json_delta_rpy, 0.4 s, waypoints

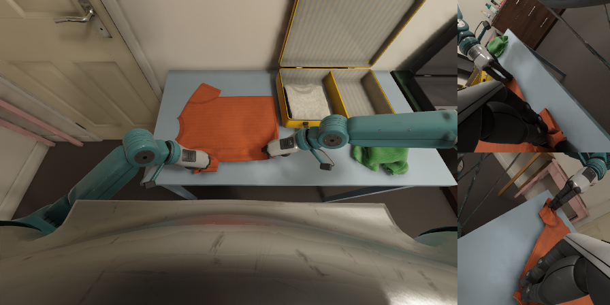R 357 -157 23, 17 3 -98, -4 100 3, 0, tips 12 40 125, 22 50 126, 3 53 127. L 308 100 42, 19 1 -98, -5 100 0, 0, tips 15 -45 125, 23 -53 126, 7 -45 124. Base. Head 1 66. Camera 130 1 553, 41 0 -91, 1 -100 0

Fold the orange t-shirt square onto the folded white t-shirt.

{"right": {"position": {"x": -6.0, "y": -0.1, "z": -6.0}, "rotation": {"roll": -0.1, "pitch": -2.1, "yaw": 0.0}, "thumb": {"thumb_x": 4.7, "thumb_y": 18.5, "thumb_z": -6.4}, "index": {"index_x": -2.0, "index_y": -10.1, "index_z": -4.0}, "middle": {"middle_x": 1.5, "middle_y": -7.8, "middle_z": -4.0}}, "left": {"position": {"x": -14.0, "y": -0.2, "z": -14.0}, "rotation": {"roll": 0.0, "pitch": 0.0, "yaw": -0.1}, "thumb": {"thumb_x": 4.2, "thumb_y": -34.9, "thumb_z": -17.4}, "index": {"index_x": -5.0, "index_y": 23.6, "index_z": -11.8}, "middle": {"middle_x": -1.6, "middle_y": 7.1, "middle_z": -4.2}}, "base": {"forward": 0.0, "left": 0.3, "turn_left": 0.0}}
